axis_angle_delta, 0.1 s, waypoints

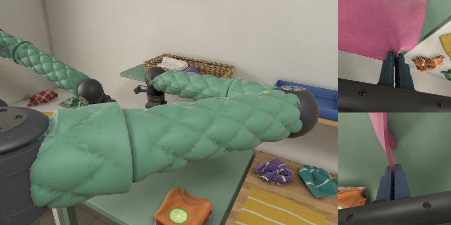R 727 -54 1032, 7 9 -99, 96 25 9, 3. L 680 129 1030, 57 8 -82, -23 97 -6, 4. Base. Camera -31 -546 1558, 77 43 -46, 50 -87 3

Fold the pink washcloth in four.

right position: -0.9 -0.3 -1.7; rotation: -0.26 0.96 0.10 1.8; gripper: 0.0
left position: -0.8 -0.2 -1.6; rotation: -0.62 -0.78 -0.07 0.4; gripper: 0.0
base: 0.0 0.0 0.0
